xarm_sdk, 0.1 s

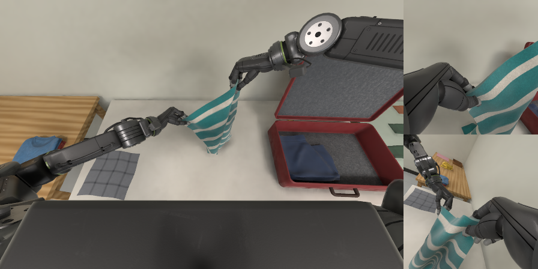R 447 -102 1272, -12 25 -96, 43 88 18, 0, tips 14 39 105, 20 47 107, 2 44 106, -11 38 102, -23 40 92. L 427 54 1140, 4 -83 -56, -100 1 -9, 0, tips 14 -31 106, 18 -42 106, 6 -45 107, -11 -38 102, -24 -40 92. Base. Head 0 60. Camera 120 0 1573, 50 0 -87, 0 -100 0
right.set_servo_cartesian([447.4, -101.8, 1272.1, 169.3, -12.4, 156.2])
right.set_gripper_position(0)
right.move_thumb(13.7, 38.7, 104.9)
right.move_index(19.8, 46.7, 106.6)
right.move_middle(1.5, 44.3, 106.1)
right.move_ring(-10.5, 38.3, 102.4)
right.move_little(-23.5, 39.7, 91.7)
left.set_servo_cartesian([427.2, 54.2, 1139.8, -171.3, -55.5, -97.6])
left.set_gripper_position(1)
left.move_thumb(13.5, -31.0, 105.7)
left.move_index(18.0, -42.3, 105.6)
left.move_middle(6.0, -45.1, 106.8)
left.move_ring(-10.9, -37.9, 102.2)
left.move_little(-23.6, -39.7, 92.0)
base.move(0.0, 0.0, 0.0)
head.move(0.1, 60.1)

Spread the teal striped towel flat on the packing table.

right.set_servo_cartesian([447.0, -102.4, 1272.6, 169.2, -14.2, 147.8])
right.move_thumb(16.5, 68.9, 89.2)
right.move_index(15.8, 27.4, 98.0)
right.move_middle(3.6, 34.4, 101.2)
right.move_ring(-10.1, 37.7, 101.6)
right.move_little(-23.3, 40.0, 91.7)
left.set_servo_cartesian([429.7, 65.9, 1155.4, -170.7, -50.9, -97.5])
left.set_gripper_position(0)
left.move_thumb(16.5, -62.6, 90.6)
left.move_index(15.7, -27.7, 98.6)
left.move_middle(4.1, -34.9, 101.3)
left.move_ring(-10.8, -37.8, 102.2)
left.move_little(-23.5, -39.6, 92.0)
base.move(0.0, 0.1, 0.0)
head.move(0.0, 60.0)
